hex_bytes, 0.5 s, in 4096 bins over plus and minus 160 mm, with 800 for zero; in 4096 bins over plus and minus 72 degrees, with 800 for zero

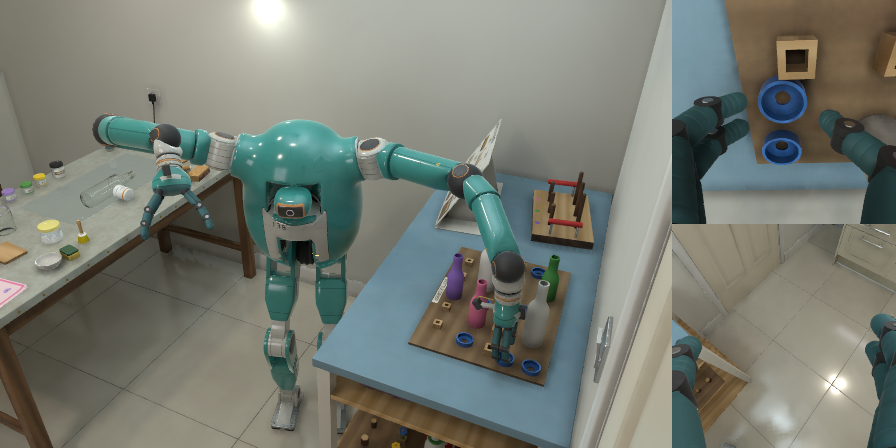R -377 688 1139, 19 65 -74, -97 0 -25, 126, tips 0 -75 146, 12 74 147, -12 74 147. L 407 987 1048, 11 99 -6, 52 0 86, 55, tips 0 36 146, 12 -36 147, -12 -36 147. Base. Camera 1037, -1 51 86, 100 1 0

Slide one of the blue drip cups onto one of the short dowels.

8008008008008008000008008008008008008008008008008268029008008008008EE800800800800800800800800800800800800
